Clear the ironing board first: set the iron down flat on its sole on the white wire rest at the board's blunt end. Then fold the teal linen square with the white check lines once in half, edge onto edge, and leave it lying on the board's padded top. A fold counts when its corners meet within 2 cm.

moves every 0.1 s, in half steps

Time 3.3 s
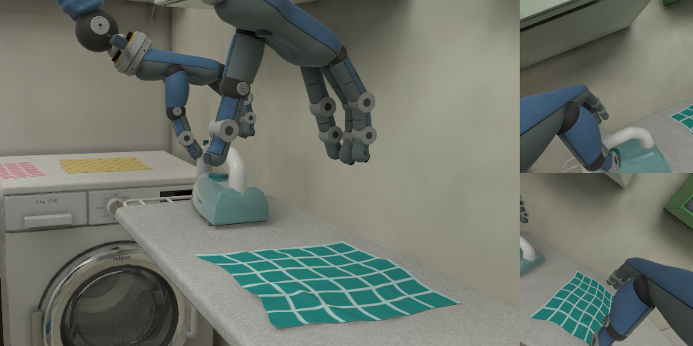C510 R505526449500600500590500544153t526483696i537667699m507668700r478668694e411382394 L477537553539592496417534455090t527484698i537368700m507369700r478368694e360400539

L498552499t500491500i500512500m500512500r500512500
L498530499t500491500i500512500m500511500r500511500
Lt500491500i500505500m500505500r500505500
Lt500490500i500504500m500504500r500504500
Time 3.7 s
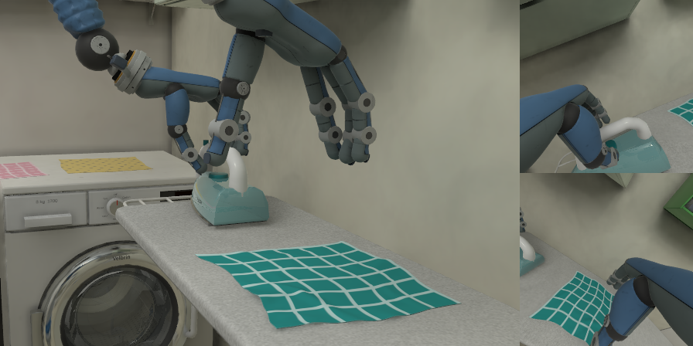C510 R505526449500600500590500544153t526483696i537667699m507668700r478668694e410382394 L477544554540592496417534455065t527473698i537382700m507382700r478381694e363405542

Lt500494499i500505499m500503499
Lt500499500i500502500m500501500
Lt500494499i500504500m500502500
Lt500498500m500502500r500503500
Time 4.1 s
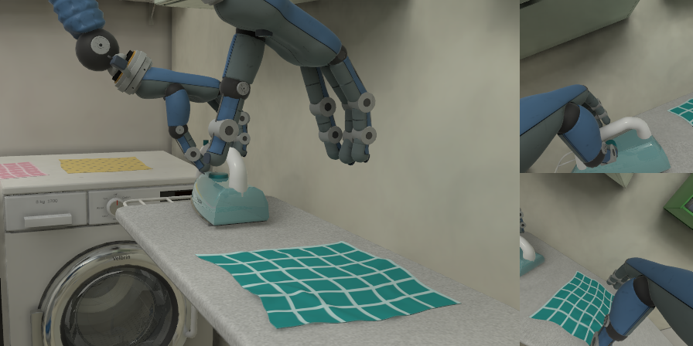C510 R505526449500600500590500544153t526483696i537667699m507668700r478668694e411382394 L477544554540592496417534455056t527467698i537385700m507384699r478383694e363405541

Lt500495500i500505500m500505500r500505500
Lt500497500i500505500r500505500
Lt500496500i500505500m500504500r500505500
Lt499496500i500505500m500505500r500505500
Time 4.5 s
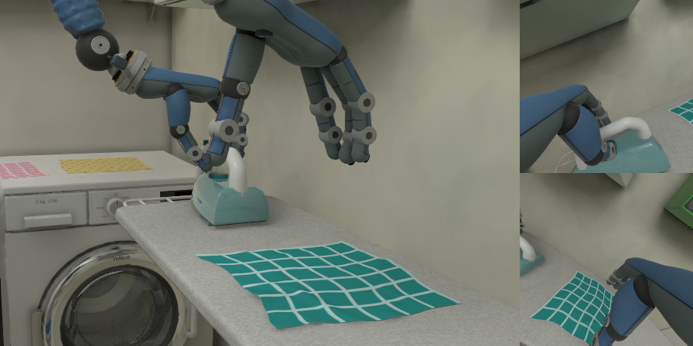C510 R505526449500600500590500544153t526483696i537667699m507668700r478668694e411382394 L477544554540592496417534455045t527462698i537392700m507389699r478389694e363405541

Li500505500r500505500
Lt500496500i500505500m500504500r500505500
Lt500496500i500505500m500504500r500505500
Lt500496500i500505500m500504500r500505500
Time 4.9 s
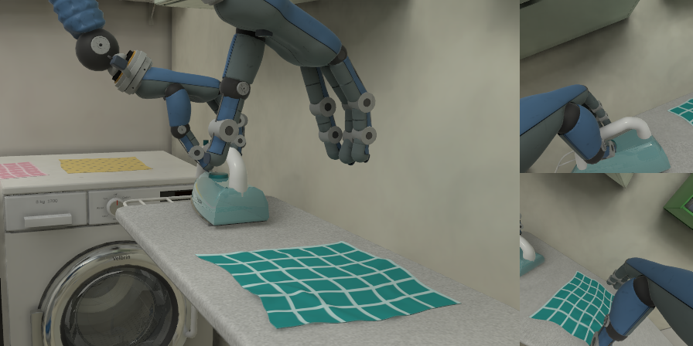C510 R505526449500600500590500544153t526483696i537667699m507668700r478668694e411382394 L477544554540592496417534455035t527457698i537398700m507395699r478395694e363405541

Lt500496500i500505500m500504500r500505500
Lt500496500i500505500m500504500r500505500
Lt500495500i500505500m500504500r500505500
Lt500495500i500501500m500504500r500505500
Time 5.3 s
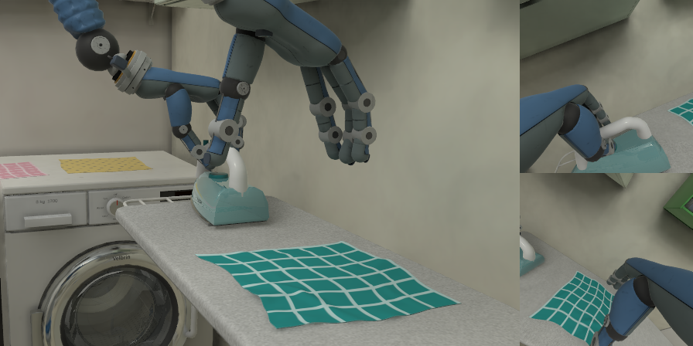C510 R505526449500600500590500544153t526483696i537667699m507668700r478668694e411382394 L477544554540592496417534455025t527453698i537403700m507400699r478402694e363405541

L496500498t500495500m500504500r500505500
Lt499500500m500504500r500505500
Lt500501500m500505500r500500499
Lm500505500r500499499
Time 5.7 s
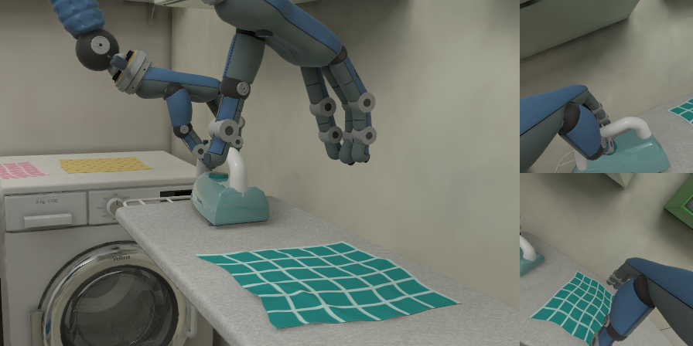C510 R505526449500600500590500544153t526483696i537667699m507668700r478668694e411382394 L477544554540592496417534455022t526451698i537402700m507405700r478405694e363405542

Lt500492498i500505498m500501499r500502499
Lt502479494i500512496m500504497r500502499
Lt503468490i500519494m500507496r500504499
Lt503467488i499521493m500509496r500505498
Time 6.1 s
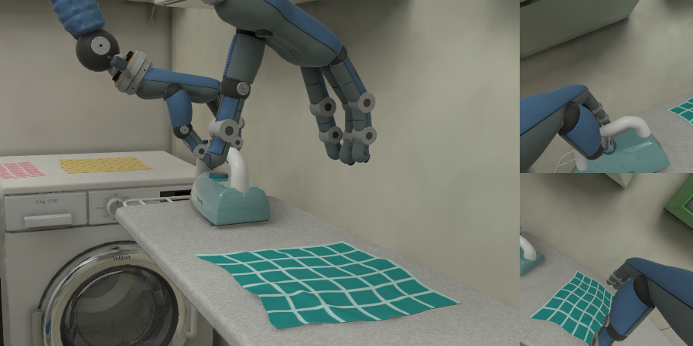C510 R505526449500600500590500544153t526483696i537667699m507668700r478668694e410382394 L477544554540592496417534455016t527446697i537403700m507406699r478405693e363405542

Lt503469489
Rt500502501i500499500m500499500r500497500 L498482504t503471489i499521492m500508496
Rt500509503i500495502m500497501 L495460513m501507497
Rt500504501m500495500r500495500 L489448524501494498500
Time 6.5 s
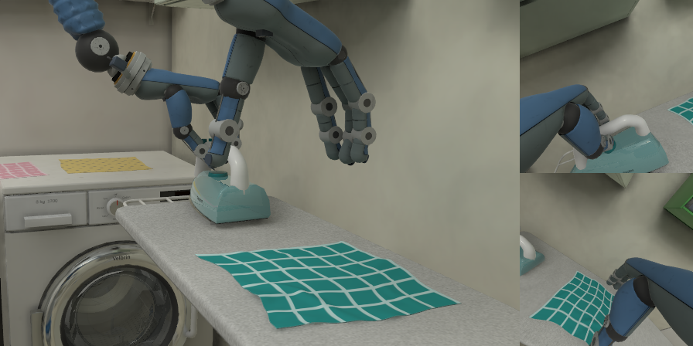C510 R505526449500600500590500544153t526485697i537665699m507667700r478666694e410382394 L477544554540592496417534455010t526443696i536405699m507409698r478407692e363405542

Rt500502501 L483450532501484498500
Rt500502500i500496500m500496499r500495500 L480456532500474500500
Rt500501500i500499500m500501500 L483470527500464500500
Rt500509502i500495501m500497500r500495500 L486480526502458501500
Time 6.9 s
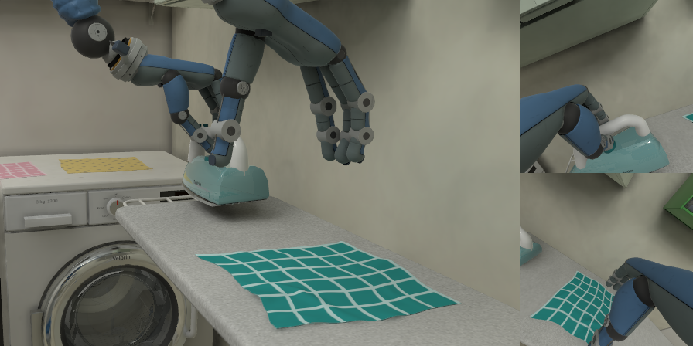C510 R505526449500600500590500544145t527490698i537660700m507662699r478661694e410382394 L474537560541591500424534444009t526443696i536406699m508409698r478408692e362399535

Rt500502500i500498500m500496500r500497500 L485488528502456501500
Rt500504500i500497500r500495500 L482490536504454502500
Rt500500499i500499499m500495500 L481490540504454502500
Rt500502499i500498499m500495500r500495500 L480492541504454502500
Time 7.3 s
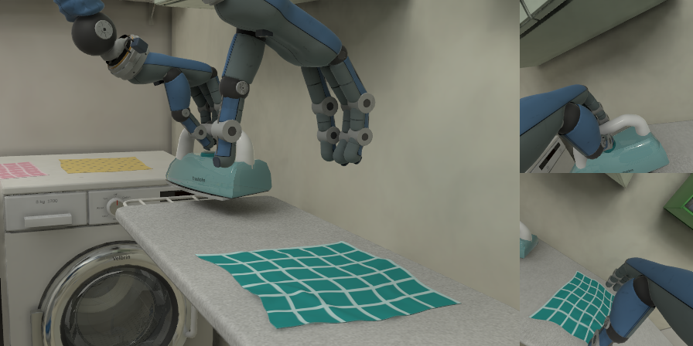C510 R505526449500600500590500544136t527495699i537656700m507658699r478655694e410382394 L471537567539592511441533426008t526442696i536406699m508410698r478408692e370397516

Rt500503499i500497499m500495500r500496500 L480492541504454502500e554524381
Rt500504500i500496500m500495500r500495500 L480492541504454502500e550530397
Rt500505500i500495500m500495500r500496500 L480490541504454502500e543532414
Rt500506500i500494500m500495500r500495500 L482490540503454499500e538534434
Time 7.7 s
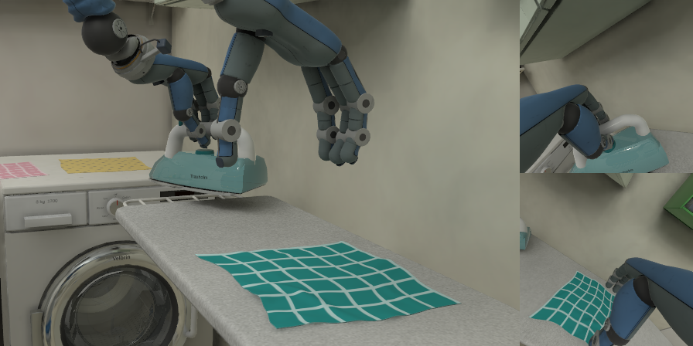C510 R505526449500600500590500544127t527499698i537652700m507651699r478650694e410382395 L468537575534592521463533413008t526442696i536406699m508410698r478408692e377400500

Ri500495500m500495500r500496500 L482490540503454499500e531534460
Rt500505500i500495500m500495500r500495500 L482492540502454501500e525532496
Rt500504500i500495500m500495500r500496500 L481494540504456502500t504474491i500520493m500504498r501503499e516526529
Rt500505500i500495500m500495500r500495500 L480494541502456501500e511526559
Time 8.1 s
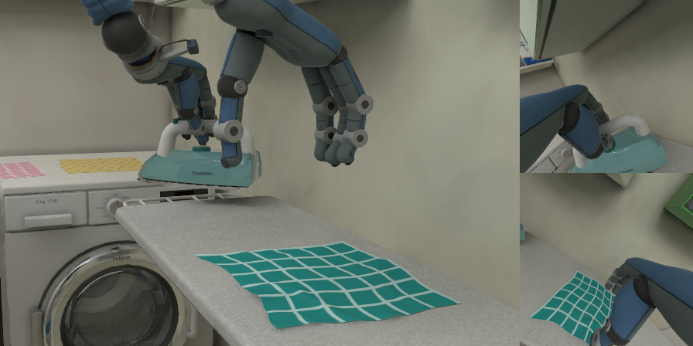C510 R505526449500600500590500544114t527505698i537645700m507645699r478644694e410382394 L466536583527591530489534407007t526442696i537407699m508410698r478408692e381404497

Rt500505500i500495500m500495500r500496500 L479494543502456501500e508528577
Rt500505500i500494500m500495500r500495500 L479496543499456502500e511536579
Rt500505500i500495500m500495500 L481494542499456502500
Rt500509500i500495500m500497500r500495500 L484496537500456500500
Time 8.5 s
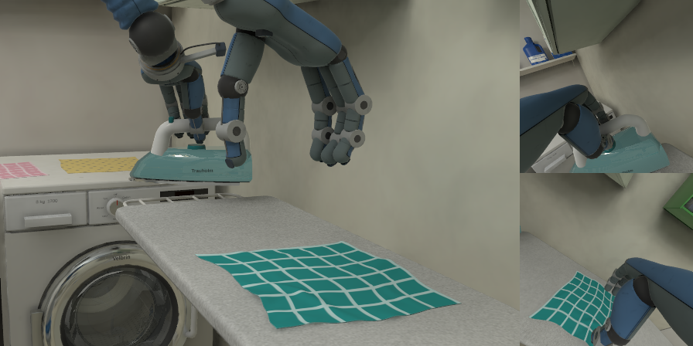C510 R505526449500600500590500544103t527510698i537639700m507639699r478639694e410382394 L462536590519591536511534407007t526442696i537407699m508410697r479408692e383409508

Rt500502500m500497500 L489496528500456500500
Rt500504500i500495500m500495500r500495500 L488502526500462500500
Rt500503500i500496500r500496500 L485514531500472500500
Rt500504500i500495500m500495500r500495500 L483524534500484500500
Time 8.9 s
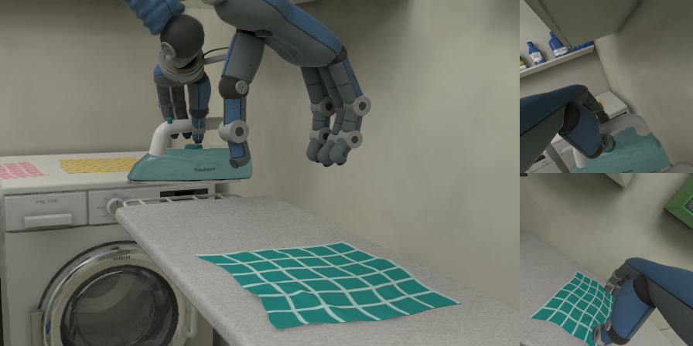C510 R505526449500600500590500544091t527516698i537633700m507634699r478634694e410382394 L459538596508592539536534413006t526441696i537408699m508411697r479408692e387417514

Rt500504500i500496500m500495500r500496500 L484528530501492498500
Rt500503500m500499500 L489522519501498498500
Rt500513499i500493499m500497499
Rt500503500i500498500m500499500
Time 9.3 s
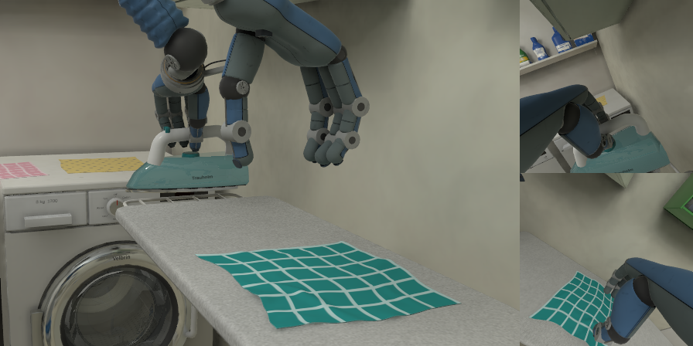C510 R505526449500600500590500544083t527520698i537629700m507630699r478630694e410382394 L457543601507592539540534415005t526441696i537408699m508411697r479408692e388422517

Rt500510499i500494500m500495500 Lt505475491m500502500r500503499
Rt499494501i500503501m500499501
Lt505473491i499520493m500504500
hold
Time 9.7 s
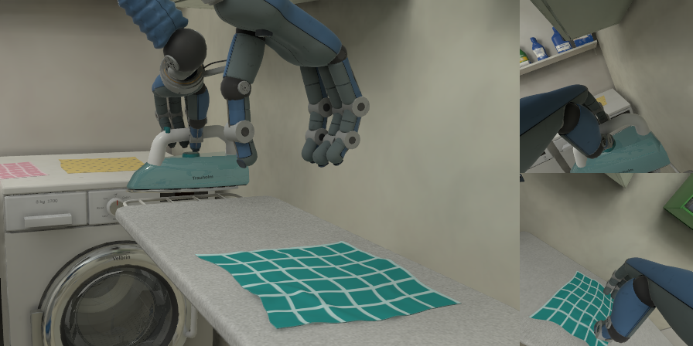C510 R505526449500600500590500544078t526524698i537627700m508627700r478630694e410382394 L458543601507592540539534415005t527440696i537408699m508412698r478409692e388421517

Rt500498500
R497500496
hold
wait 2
L499496497
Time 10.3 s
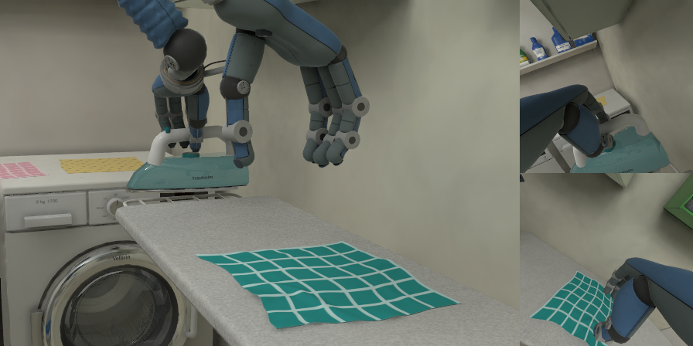C510 R505526449500600500590500544080t526522698i537628700m508628700r478630694e410382394 L458543601507592540539534415004t527441696i538408699m508413698r478409692e388421517

L500500496499498502500
R496502498 L502504496
L500506496
L500506496
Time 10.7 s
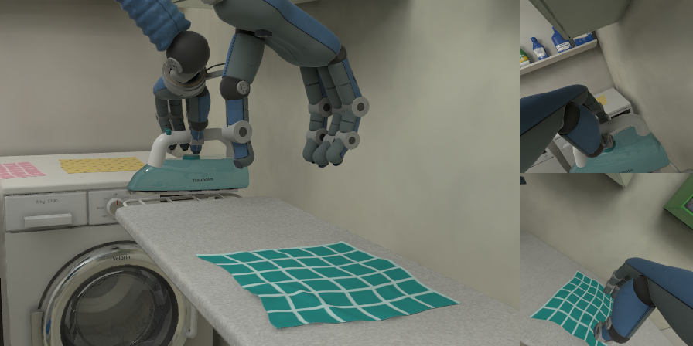C510 R505526449500600500590500544080t526522698i537628700m508628700r478630694e410382394 L458545601506592539540534415004t527441696i538408699m508413698r478409692e389423517

L497506496
L497504496
L499504497
L499506497
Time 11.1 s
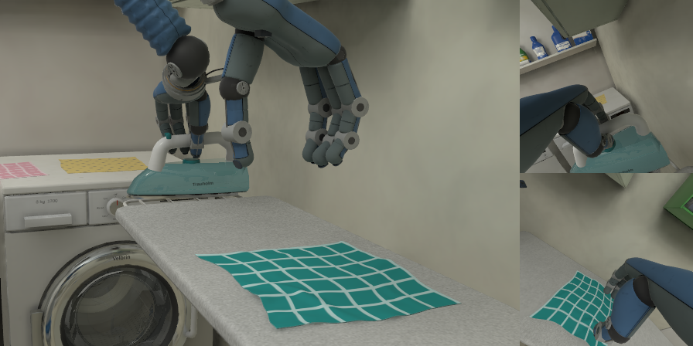C510 R505526449500600500590500544080t526522698i537628700m508628700r478630694e410382394 L458547601506592539540534415004t527441696i538408699m508413698r478409692e389425518

L499506497
L497506496
L497506496
L497504496
